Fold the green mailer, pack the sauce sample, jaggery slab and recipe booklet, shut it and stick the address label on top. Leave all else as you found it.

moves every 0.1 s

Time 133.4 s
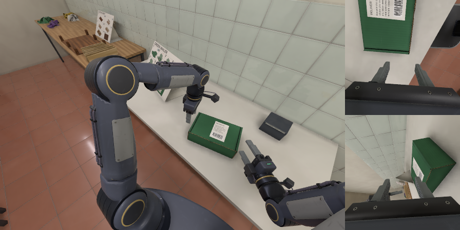C548 R576629323492515599491598484060e586542260 L523629364500600500453500412060e467543317

hold
hold
hold
hold
hold
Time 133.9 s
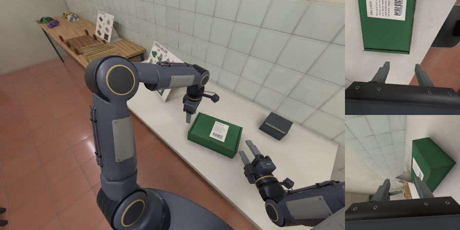C548 R576629323492515599491598484060e586543260 L523629364500600500453500412060e467543317

hold
hold
hold
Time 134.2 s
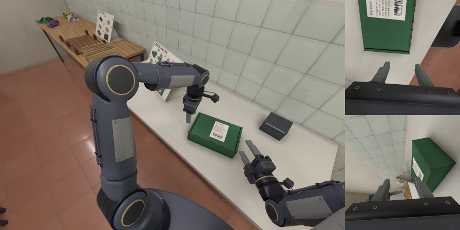C548 R576629323492515599491598484060e586543260 L523629364500600500453500412060e467543317

hold
R499499499
done
